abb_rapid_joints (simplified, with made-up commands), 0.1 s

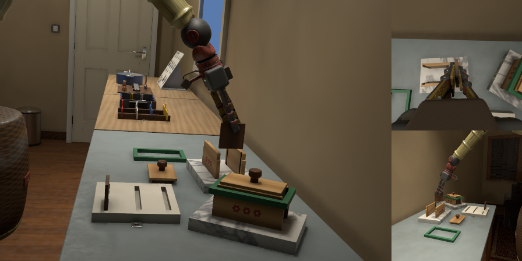R joints 7 31 9 93 17 20 -28, 783 -66 186, 47 4 -88, 10 -99 1, 7. Torso joints 281. Camera 501 -1336 439, 13 97 -21, 99 -12 8
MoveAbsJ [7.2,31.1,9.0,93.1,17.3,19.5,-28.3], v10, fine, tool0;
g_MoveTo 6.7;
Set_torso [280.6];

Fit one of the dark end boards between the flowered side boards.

MoveAbsJ [7.3,31.3,9.2,93.0,17.6,19.3,-28.7], v10, fine, tool0;
g_MoveTo 0.3;
